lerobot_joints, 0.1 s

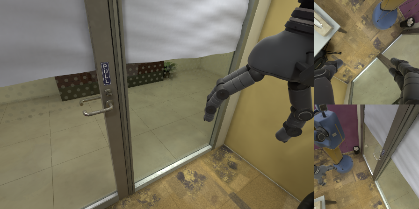R joints 9 131 -6 114 -65 44 34, 524 -598 1271, 7 15 -99, 6 99 16, 132, tips 0 -78 177, 15 76 179, -15 76 179. Torso joints 699. Camera 214 -471 1465, 84 19 -51, 23 -97 3
{"j1.pos": 9.0, "j2.pos": 130.6, "j3.pos": -6.3, "j4.pos": 114.2, "j5.pos": -65.5, "j6.pos": 43.9, "j7.pos": 34.1, "grip.pos": 87, "thumb_x.pos": 0.0, "thumb_y.pos": -78.4, "thumb_z.pos": 177.0, "index_x.pos": 15.2, "index_y.pos": 76.2, "index_z.pos": 178.5, "middle_x.pos": -15.2, "middle_y.pos": 76.2, "middle_z.pos": 178.5, "t1.pos": 698.9}

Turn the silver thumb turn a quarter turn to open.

{"j1.pos": 14.0, "j2.pos": 124.0, "j3.pos": -7.5, "j4.pos": 114.9, "j5.pos": -63.6, "j6.pos": 44.4, "j7.pos": 39.6, "grip.pos": 77, "thumb_x.pos": 0.0, "thumb_y.pos": -72.4, "thumb_z.pos": 177.0, "index_x.pos": 15.2, "index_y.pos": 65.2, "index_z.pos": 178.5, "middle_x.pos": -15.2, "middle_y.pos": 65.2, "middle_z.pos": 178.5, "t1.pos": 698.9}
